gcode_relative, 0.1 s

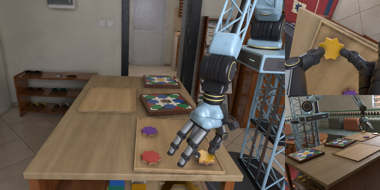R 468 555 52, 0 0 -100, 91 42 0, 35, tips 0 -30 175, 30 111 168, 0 28 178, -30 110 168. Base. Camera 680 1173 466, 0 -94 -34, -100 -2 4

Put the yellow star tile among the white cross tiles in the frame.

G91 G1 X1.2 Y-6.7 Z6.5 A0.0 B0.0 C0.0 S20.1
M100 (thumb) 0.0 2.5 -0.7
M100 (index) 0.0 -3.7 2.7
M100 (middle) 0.0 -1.6 -1.1
M100 (ring) 0.0 -0.9 0.6
